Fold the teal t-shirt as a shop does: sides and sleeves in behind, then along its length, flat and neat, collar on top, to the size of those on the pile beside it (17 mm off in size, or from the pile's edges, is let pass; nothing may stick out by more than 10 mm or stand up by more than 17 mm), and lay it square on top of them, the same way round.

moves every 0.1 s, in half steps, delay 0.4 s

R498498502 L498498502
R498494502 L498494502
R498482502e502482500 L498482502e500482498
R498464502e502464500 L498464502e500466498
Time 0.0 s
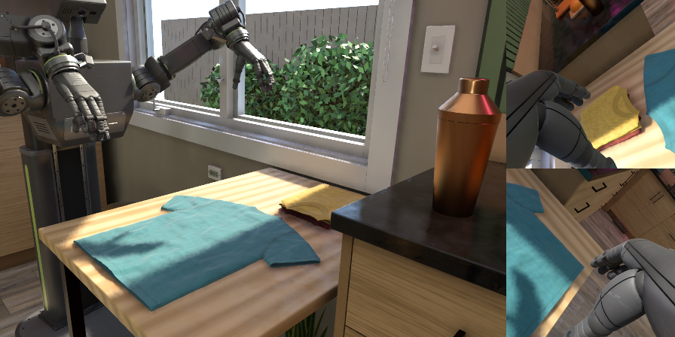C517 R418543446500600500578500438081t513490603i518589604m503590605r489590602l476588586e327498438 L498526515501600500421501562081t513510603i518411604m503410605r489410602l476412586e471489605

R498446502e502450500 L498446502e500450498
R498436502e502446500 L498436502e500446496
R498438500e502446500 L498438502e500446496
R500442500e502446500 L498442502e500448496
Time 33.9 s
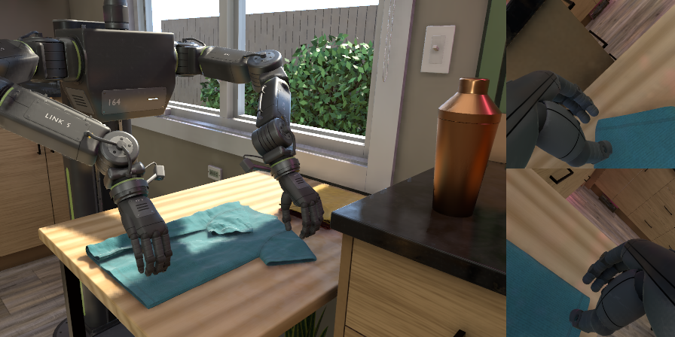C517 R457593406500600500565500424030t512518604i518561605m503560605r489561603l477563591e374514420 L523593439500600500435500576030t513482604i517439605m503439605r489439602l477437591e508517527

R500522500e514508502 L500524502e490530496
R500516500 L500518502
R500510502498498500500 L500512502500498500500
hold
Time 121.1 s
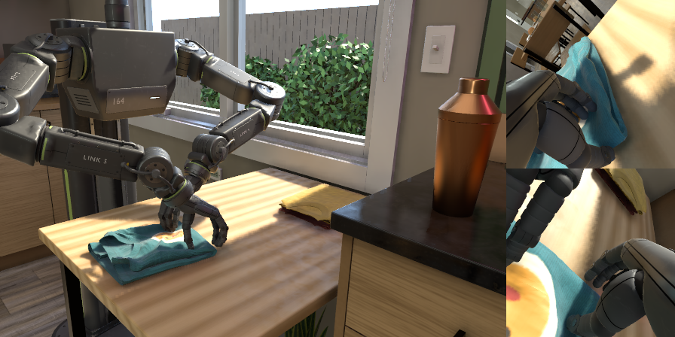C517 R474602444505599486587503550042t512512605i518566605m503567605r489567602l476568592e384534423 L456602468502599483570511571042t513488604i518433605m503433605r489433602l477431592e511539550

Rt501501500
hold
R500500502 L498500502
R500502502 L498502500
R500504502
L500504502
Li501501500
R498502502 L500502502
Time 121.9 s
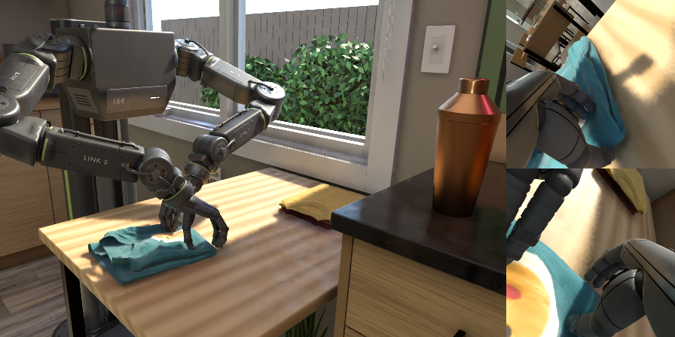C517 R474603444505599486587503550043t513512605i518566605m503567605r489567602l476568592e384535423 L456603468502599483570511571042t513488604i517433605m503433605r489433602l477431592e511539550

hold
R500504502 L500504502
Rt501502500 L500504502
hold
hold
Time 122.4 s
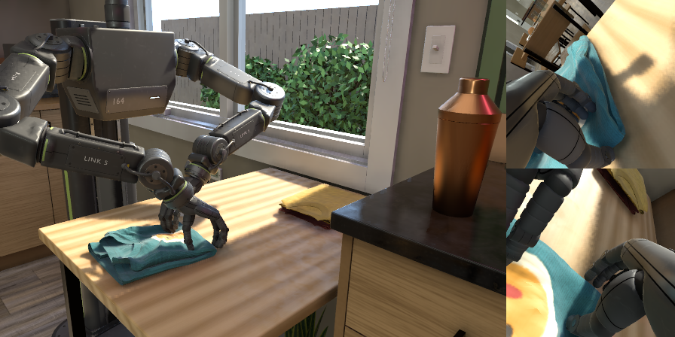C517 R474603444505599486587503550043t513511605i518566605m503567605r489567602l476568592e384535423 L456603468502599483570511571042t513488604i518433605m503433605r489433602l477431592e511539550

Lm501500500
Lt500500501
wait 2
R498504500500500500500t501503500 L500504502500500500500
R500504502498500502500 L500504502500500502500
R500504502498500504500 L500504502498500504500
R500504502496500506500 L500506502496500506500t500499499m499500500
R500504502496500506500 L500506502496500508500
R500504502496500506500 L500506502496500506500
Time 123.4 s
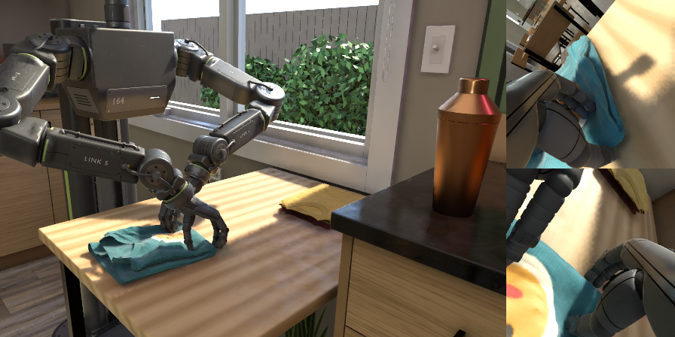C517 R474603444505599486587503550043t512511604i518566605m503567605r489567602l476568592e384535423 L456603468501599483570511571042t512488605i518434605m504433605r489433602l477431592e510540550

L500506502498500504500t501499500i499500501
R500504502 L500506502
Lt501498500
L500504502
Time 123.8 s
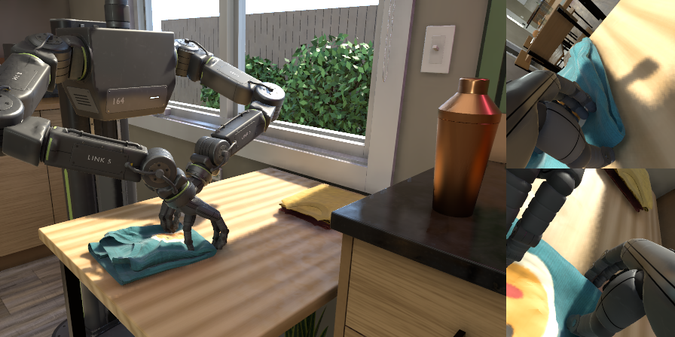C517 R474604444502599483587507549042t512512604i518566605m503567605r489567602l476568592e385535423 L456603468498598481569515571043t512489604i518434605m503434605r489433602l477431592e511540551

R498504500t501504500i500499500m500499500r500495500l500496500 Lt501495500i500505499m500501500r500504500l500504500
R496504498t501514498i500493499m500497499r500494500l500495500 L498504500t502484498i500511498m500504499r500507500l500507500
R494504498t500505500i500495500m500495500r500496500l500496500 L496504498t503471493i500517496m501508498
R494504498t501512499i500495500m500497500r500497500l500497500 L494504498t504463485i500522493m501512497r500505500l500505499
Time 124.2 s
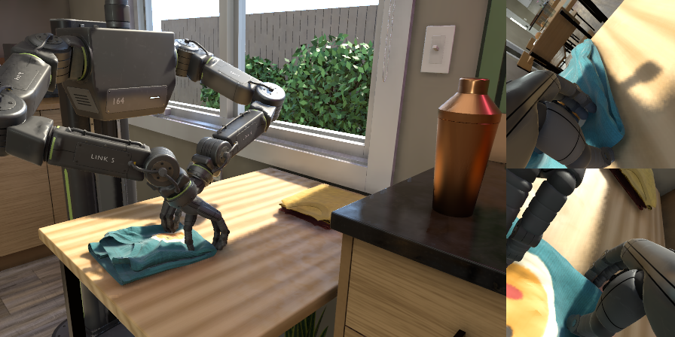C517 R474604444500598482587509549042t512512604i518566605m503567605r489567602l476568592e386535423 L456603468497598480569516570042t512489604i517434606m503433605r489433602l477431592e511540551

R494504498t502525493i500488498m500493499r500496500l500496500 Lt503470487i500521494m500511498r500505500l500505500
R494504498t504538484i499481494m500489497 L496504500t502484494i500516496m500508499r500506500l500506500
R494504498t504535484i499482494m500489497r500495500l501495500 L496504500t502488495m500507499r500506500l500506500
R494504498t504522489i500486496m500490498r500494500l501494500 L494504500500500500500t502490496i500515496r500506500l500506500
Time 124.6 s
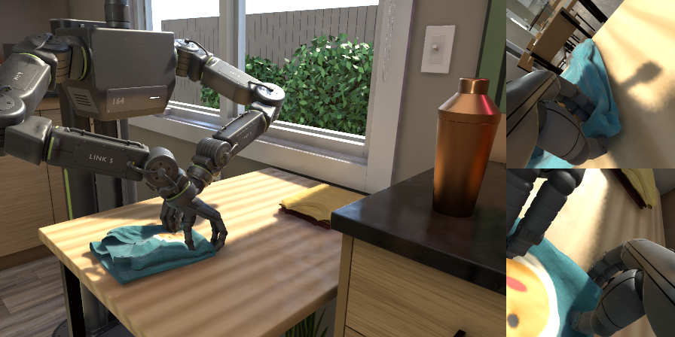C517 R474604443500598482587509549033t512517604i518562605m503563605r489562602l476564592e386535423 L455603467497598480569517570017t514470601i517443604m503439604r489440602l477438592e511540551

R494502498t504519490i500486495m501492498r500494500l500494500 Lt502488495i499515496m500507499r500506500l500505500
R494502496i500485495r500495500l500495500 L494504500t502490496i499513496m500506499
R492504496t503521488i499483494m501491497r500495500l500496500 L494504500t503480491i499519494m500509498r500505499l500503500
R492504494t503520489l500497500 L494504500t503480490
